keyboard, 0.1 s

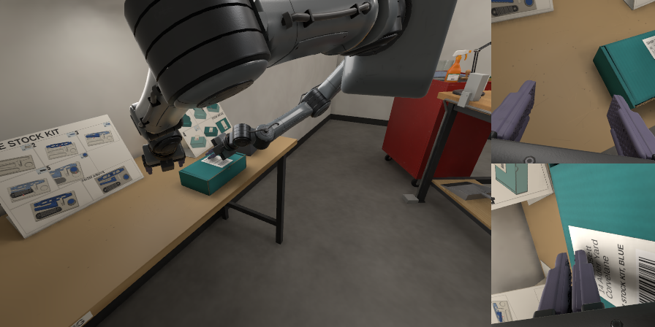R -170 424 909, -69 57 45, 48 82 -31, 7. L -258 322 629, -31 71 64, 90 0 44, 80. Base. Camera 509, -2 46 89, 100 4 0

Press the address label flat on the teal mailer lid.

R> z2
